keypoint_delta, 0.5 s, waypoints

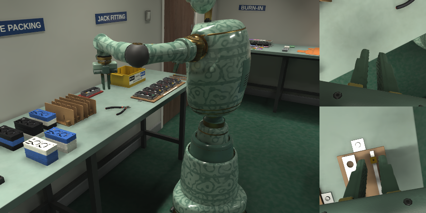R 128 558 2099, -23 96 14, 49 -1 87, 19. L -260 414 1243, -1 100 0, 96 1 29, 13. Base. Camera 607, 0 38 92, 100 0 0

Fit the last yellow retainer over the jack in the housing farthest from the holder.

R500524499501499502501499502 L500500500 B500500500
